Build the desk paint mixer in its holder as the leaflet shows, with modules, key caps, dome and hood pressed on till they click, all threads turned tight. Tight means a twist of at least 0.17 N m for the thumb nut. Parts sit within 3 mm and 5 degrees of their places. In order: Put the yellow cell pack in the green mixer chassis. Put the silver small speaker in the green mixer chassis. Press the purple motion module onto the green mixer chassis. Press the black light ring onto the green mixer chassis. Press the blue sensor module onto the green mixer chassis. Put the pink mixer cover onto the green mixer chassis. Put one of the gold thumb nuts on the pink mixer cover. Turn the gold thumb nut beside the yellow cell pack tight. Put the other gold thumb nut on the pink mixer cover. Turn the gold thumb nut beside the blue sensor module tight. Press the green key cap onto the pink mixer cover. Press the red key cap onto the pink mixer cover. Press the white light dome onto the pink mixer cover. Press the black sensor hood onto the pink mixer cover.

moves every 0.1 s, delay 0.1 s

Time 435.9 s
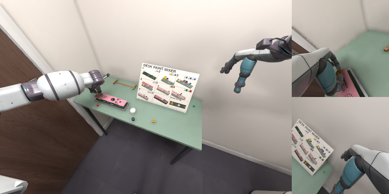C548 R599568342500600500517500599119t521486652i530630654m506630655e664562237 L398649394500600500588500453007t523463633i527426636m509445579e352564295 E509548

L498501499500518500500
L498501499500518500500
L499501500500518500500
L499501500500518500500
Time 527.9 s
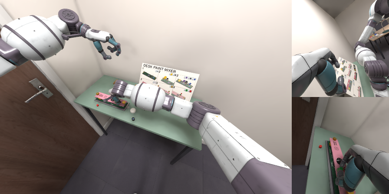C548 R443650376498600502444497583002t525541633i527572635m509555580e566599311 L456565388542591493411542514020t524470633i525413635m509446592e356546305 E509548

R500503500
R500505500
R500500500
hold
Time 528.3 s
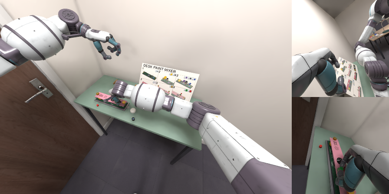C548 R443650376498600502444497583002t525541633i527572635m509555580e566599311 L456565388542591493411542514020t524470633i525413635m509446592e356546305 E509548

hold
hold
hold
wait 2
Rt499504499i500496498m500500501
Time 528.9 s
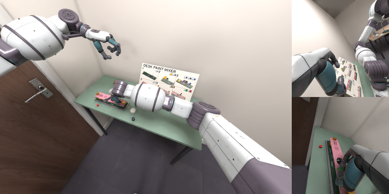C548 R443650376498600502444497583002t525541633i527572635m509555580e566599311 L456565388542591493411542514020t524470633i525413635m509446592e356546305 E509548

R500502500t500507498i501493497
R500504500t500508497i501492496m500500499
R500506500t501509497
R500507500m500501498
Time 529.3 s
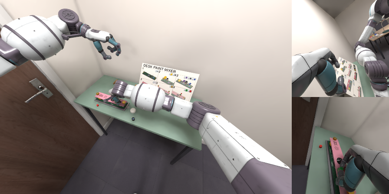C548 R443650376498600502444497583002t524541633i527572635m509555580e566599312 L456565388542591493411542514020t524470633i525413635m509446592e356546305 E509548

R500508500t501508497
R500510500
R501511500
R501512501
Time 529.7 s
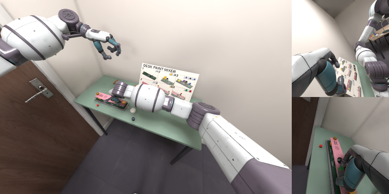C548 R442651376497600502444496583002t524541632i527571634m509556579e566599312 L456565388542591493411542514020t524470633i525413635m509446592e356547305 E509548

R500500501
R500500501
hold
hold
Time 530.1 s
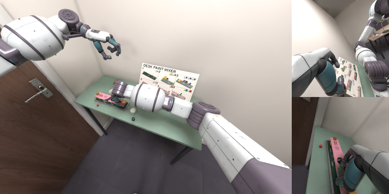C548 R443650376497600502444497583002t524541632i527571634m509556579e566599311 L456565388542591493411542514020t524470633i525413635m509446592e356546305 E509548

hold
hold
R500501501
R500499500
hold
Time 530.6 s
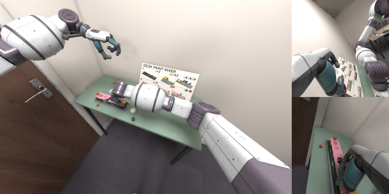C548 R443650376498600502444497583002t524541632i527571635m509556579e566599312 L456565388542591493411542514020t524470633i525413635m509446592e356546305 E509548

R500498501
hold
hold
hold
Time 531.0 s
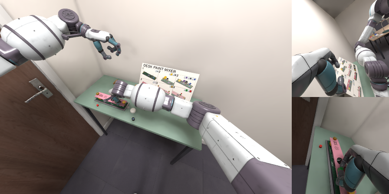C548 R443650376498600502444497583002t524541633i527572635m509556579e566599312 L456565388542591493411542514020t524470633i525413635m509446592e356546305 E509548

R500501500t501507497i501494497
Rt500502499i500498499
Rt500499500i500501500
hold
Rt500499500i500501500
R500500500t500499500i500501500
Rt500497500i499503500
Rt501492502i499509500m500499504
Rt501492501i499510500m500500507
Rt500496500i499506500m500500507
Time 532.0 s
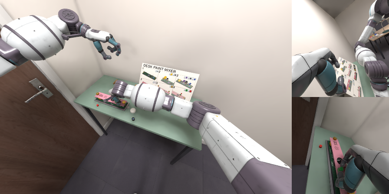C548 R443650376498600502444497583012t524535634i526579635m509555581e567599312 L456565388542591493411542514020t524470633i525413635m509446592e356546305 E509548

Rt500500499m500500507
R500495500m500499506
R500486500m500499506
R489476499500496500500t500501500
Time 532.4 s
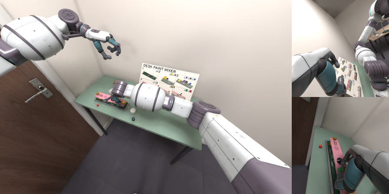C548 R443649376498600502444497583015t524533633i526583635m509555590e567598312 L456565388542591493411542514020t524470633i525413635m509446592e356546305 E509548

R471472497499488499500
R450476493499480498500
R435487492499475498500e451456523
R431502491499474498500e444455520
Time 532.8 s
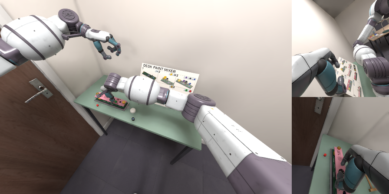C548 R429639374499600501430499571014t524534633i526583635m509555593e559591317 L456565388542591493411542514020t524470633i525413635m509446592e356546305 E509548

R435513494499475499500
R451526494499480500500
R471535497500489501500
R489535499500496501500
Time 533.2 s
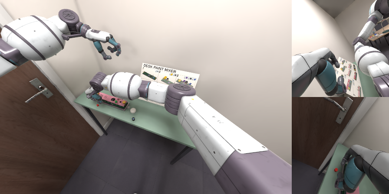C548 R406646371502600499411502546014t524534633i526583635m509555593e537579321 L456565388542591493411542514020t524470633i525413635m509446592e357546305 E509548

R498527500
R500516500
hold
hold
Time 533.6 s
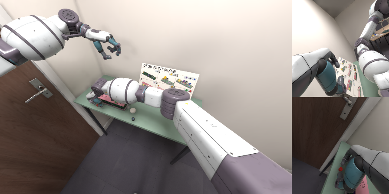C548 R404655371501600499410501544014t524534633i526583635m509555593e532584318 L456565388542591493411542514020t524470633i525413635m509446592e356546305 E509548

hold
hold
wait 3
R497503504501499501500e497497501
R495507508501499502500e493491502
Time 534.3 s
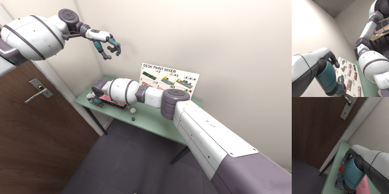C548 R404655371501600499410501545014t524534633i526583635m509555593e532585318 L456565388542591493411542514020t524470633i525413635m509446592e356546305 E509548

R493512510501500502500e489484504
R494514510501500502500e488480505
R496514506e491486504
R499510503e495492502
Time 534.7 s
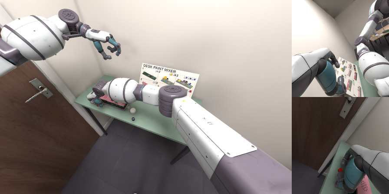C548 R402659375498600501410498544014t524534633i526583635m509555593e528579320 L456565388542591493411542514020t524470633i525413635m509446592e356546305 E509548

hold
hold
hold
hold
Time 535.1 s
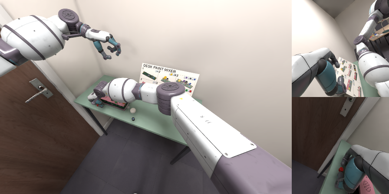C548 R402662376498600501410497544014t524534633i526583635m509555593e527577320 L456565388542591493411542514020t524470633i525413635m509446592e356546305 E509548

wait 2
Rt500501500i500498500
Rt500504500i501495500
hold
Ri501495500
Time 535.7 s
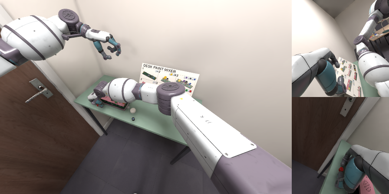C548 R402662376498600501410497544011t524536633i526580635m509555593e527577320 L456565388542591493411542514020t524470633i525413635m509446592e356546305 E509548

Rt500502500i500496500
Ri500496500
Rt500502500i500496500
Rt500503500i501496500
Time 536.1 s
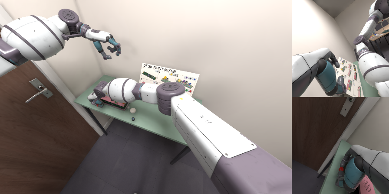C548 R402662375498600501410497544005t524539633i527575635m509555593e527577320 L456565388542591493411542514020t524470633i525413635m509446592e356546305 E509548

Rt500504500
Rt499500500i500500501
Rt500502499i500499499m500500498
Ri500498499m500499496
